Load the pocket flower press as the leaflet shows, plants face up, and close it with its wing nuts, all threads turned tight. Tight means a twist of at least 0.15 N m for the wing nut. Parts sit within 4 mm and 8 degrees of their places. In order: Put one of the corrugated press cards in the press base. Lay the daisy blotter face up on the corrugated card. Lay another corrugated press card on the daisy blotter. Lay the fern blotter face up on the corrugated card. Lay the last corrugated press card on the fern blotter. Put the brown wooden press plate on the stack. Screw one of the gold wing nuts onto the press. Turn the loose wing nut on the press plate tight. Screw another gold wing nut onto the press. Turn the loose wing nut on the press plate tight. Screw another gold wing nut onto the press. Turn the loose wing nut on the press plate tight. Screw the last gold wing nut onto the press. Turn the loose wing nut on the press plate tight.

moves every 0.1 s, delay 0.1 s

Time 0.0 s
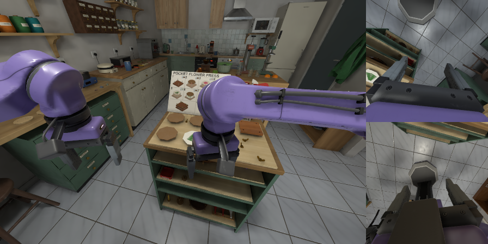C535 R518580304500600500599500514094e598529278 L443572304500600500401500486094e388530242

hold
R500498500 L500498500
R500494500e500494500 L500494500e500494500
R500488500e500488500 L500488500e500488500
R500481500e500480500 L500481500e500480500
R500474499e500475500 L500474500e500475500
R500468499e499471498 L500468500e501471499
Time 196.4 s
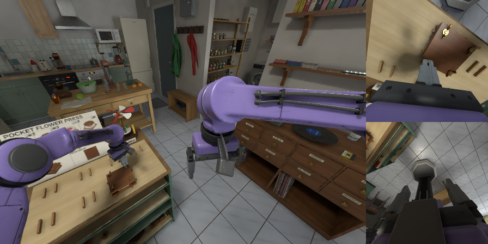C535 R518581304500600500599500514094e598529278 L419650361499600500443499418002e416554289

L500507500
L500504500
hold
L500502500
hold
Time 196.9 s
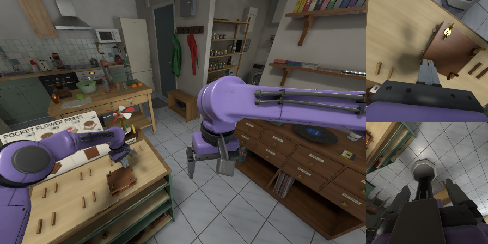C535 R518580304500600500599500514094e598529278 L419652361499600500443499418002e415555289

hold
hold
L501501500
L501502500500504499500
L500502500500525499500
L500501500500549499500
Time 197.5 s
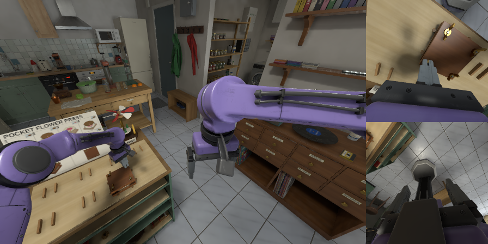C535 R518580304500600500599500514094e598529278 L419653361500600500441500419002e415556289

L500501500500568500500
L500501500500576500500
L500501500500579500500e480512495
L500501500500580500500
L499501500500580499500
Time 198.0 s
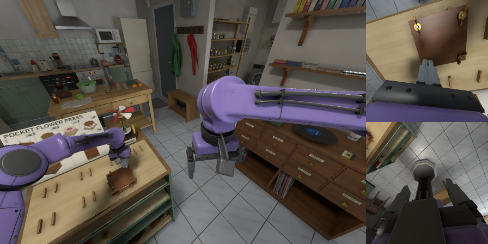C535 R518581304500600500599500514094e598529278 L418653361500600499400500500002e408559288

L500501500500580499500
L500501501500580499500e484516496
L500501501500580500500
L500501501500580499500
L500501501500580499500
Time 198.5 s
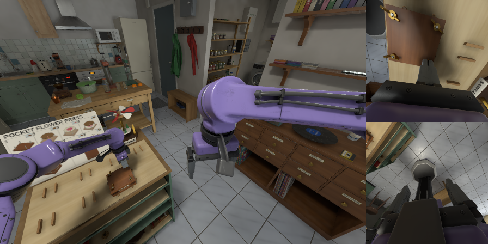C535 R518581304500600500599500514094e598529278 L418653361500600500456500590002e402565286

L500501501500580499500e489517497
L501501501500580499500
L501501501500580499500
L501501501500580499500
L501501501500581499500e493515498
